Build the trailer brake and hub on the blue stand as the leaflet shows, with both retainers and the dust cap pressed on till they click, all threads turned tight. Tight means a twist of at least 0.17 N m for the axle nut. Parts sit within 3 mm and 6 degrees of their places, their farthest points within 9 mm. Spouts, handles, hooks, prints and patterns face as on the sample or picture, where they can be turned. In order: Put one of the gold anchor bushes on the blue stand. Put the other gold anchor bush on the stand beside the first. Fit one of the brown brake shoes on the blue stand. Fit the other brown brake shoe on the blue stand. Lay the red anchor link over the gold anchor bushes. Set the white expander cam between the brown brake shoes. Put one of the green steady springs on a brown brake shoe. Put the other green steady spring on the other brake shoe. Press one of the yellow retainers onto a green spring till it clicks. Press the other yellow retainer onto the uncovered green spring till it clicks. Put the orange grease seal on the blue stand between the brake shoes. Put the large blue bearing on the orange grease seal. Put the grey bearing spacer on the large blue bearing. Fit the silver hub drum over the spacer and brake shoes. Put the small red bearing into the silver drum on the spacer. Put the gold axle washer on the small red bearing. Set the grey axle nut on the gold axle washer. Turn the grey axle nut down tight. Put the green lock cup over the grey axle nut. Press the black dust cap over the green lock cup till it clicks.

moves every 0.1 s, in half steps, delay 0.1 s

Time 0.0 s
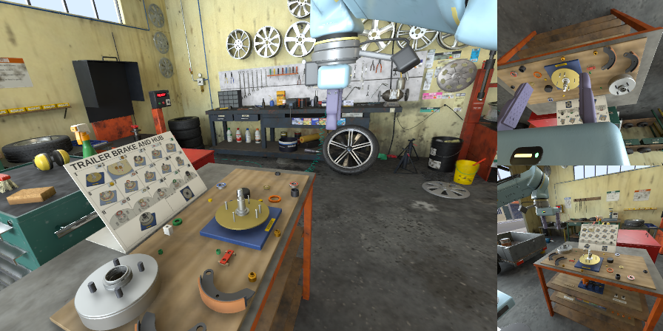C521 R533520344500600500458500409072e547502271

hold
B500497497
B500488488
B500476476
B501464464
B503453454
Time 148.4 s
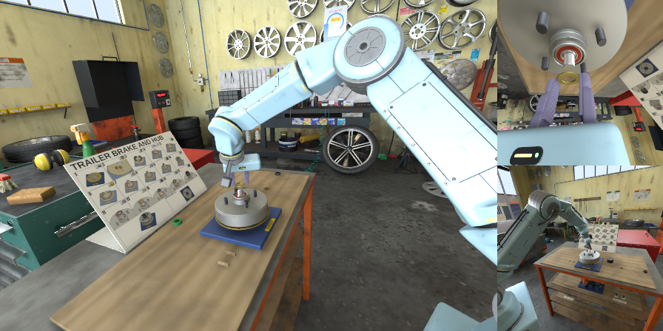C521 R484574406498595531400500492029e552494353

R500500500
R500500500
hold
R500506500
R498512501
R500512500
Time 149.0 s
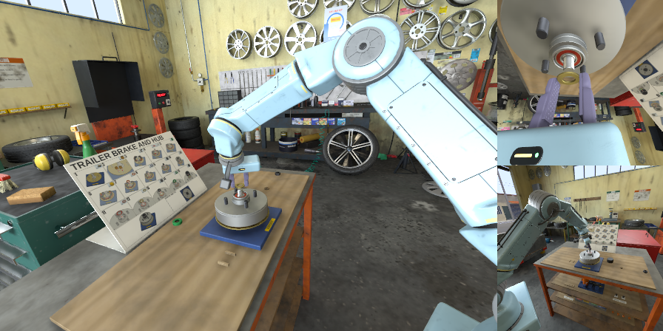C521 R484575406498595531400500492029e551494353

R500508500
R500510500
R500512500
R500514500
R500516500
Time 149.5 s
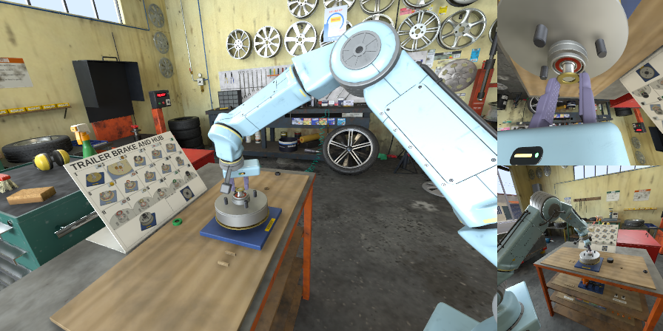C521 R484577406498595531400500492029e551495354

R500514500
R500510500
R500506500
hold
hold
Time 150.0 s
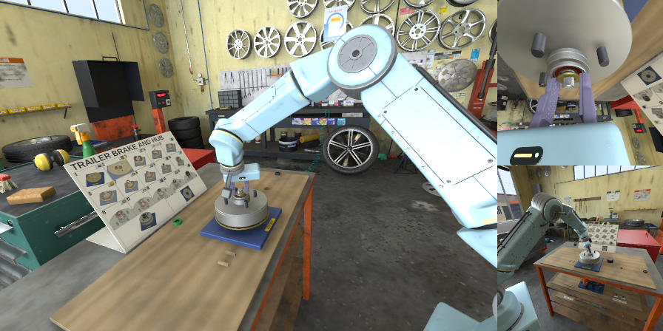C521 R484581406498595531400500492029e550496355

R500500500500500500510
R500500500500500500507
hold
hold
hold
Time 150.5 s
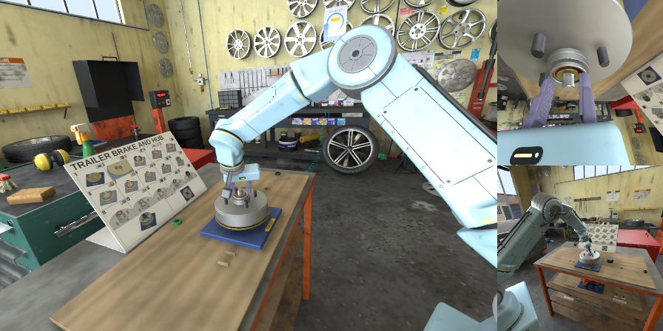C521 R484581406498595531400500492036e550496355

hold
R498498501
R498496501
R497490499
R499484498
R500476500
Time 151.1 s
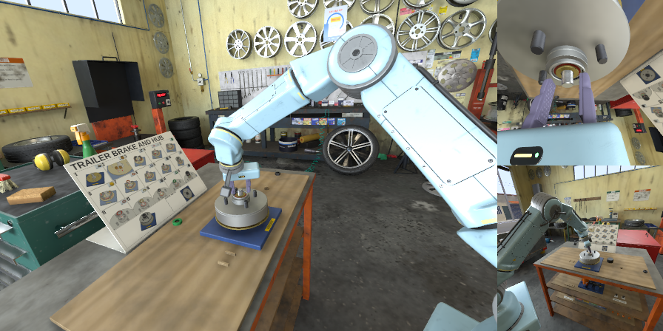C521 R483579406498595531400500492036e550496355

R502472506501502502497
R514480531503518510500
R531494562504536518500
R542510583504552526500e526514529
R544520589506560530500
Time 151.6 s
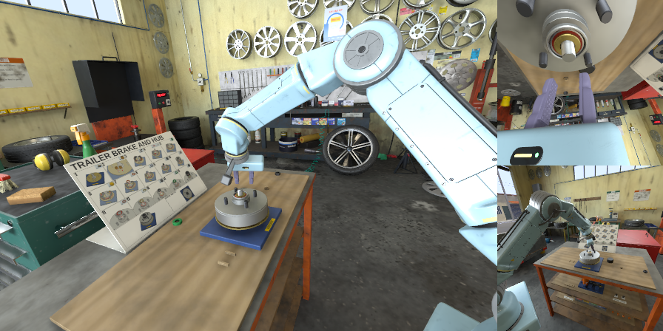C521 R488575415495594534401491511033e553495355

R545522593507564534500
R545520593506566538500
R543520587505566541500
R541520581503564541500
R539518582501564542500
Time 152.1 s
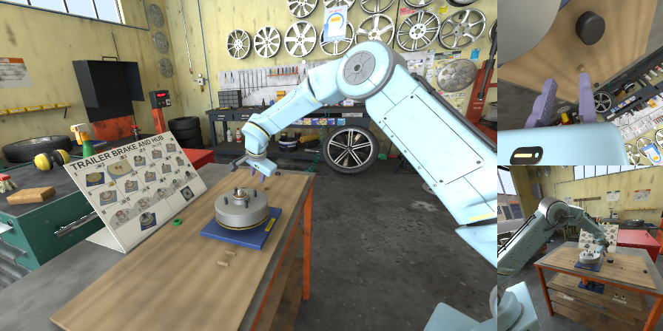C521 R500581440487589544434459563033e558501363

R539518582499562542500
R538518578498562545500e520534536
R538518578498560547500e522536535
R539518580498560547500e520540536
R539518580497558547500e518546536
